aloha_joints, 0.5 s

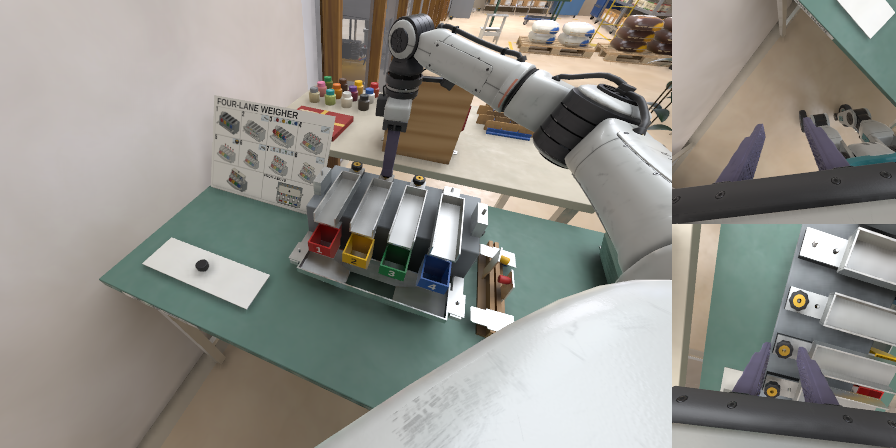R joints 87 47 -75 63 83 -100 147, 566 -400 1001, 0 0 -100, -74 67 0, 42. L joints 129 78 -103 125 111 -105 49, 320 335 1091, 0 0 -100, 1 -100 0, 61. Torso joints 390. Base. Head -27 46. Camera 142 -37 1359, 61 -32 -72, -46 -89 0
[2.251, 1.363, -1.806, 2.183, 1.942, -1.839, 0.862, 0.48, 1.522, 0.829, -1.315, 1.102, 1.443, -1.747, 2.559, 0.33, 0.390, 0.000, 0.000, 0.000, -0.475, 0.808]

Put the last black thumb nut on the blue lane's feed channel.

[2.250, 1.363, -1.807, 2.184, 1.941, -1.838, 0.862, 0.48, 1.556, 0.962, -1.310, 1.170, 1.468, -1.794, 1.721, 0.33, 0.390, 0.000, 0.000, 0.000, -0.474, 0.808]
